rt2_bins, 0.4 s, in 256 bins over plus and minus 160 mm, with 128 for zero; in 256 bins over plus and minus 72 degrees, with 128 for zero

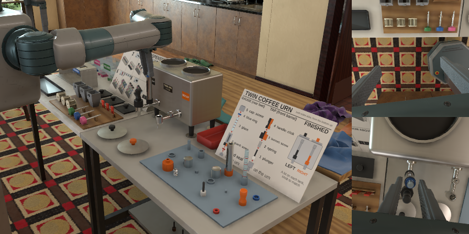R 708 17 260, 15 -2 -99, -14 -99 0, 35. L 420 473 431, 0 0 -100, 0 -100 0, 128. Base. Camera -402 -1267 790, 65 64 -41, 71 -71 1

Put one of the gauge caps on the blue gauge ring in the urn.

0 118 104 169 128 130 118 150 128 128 128 128 128 128 0 128 128 128
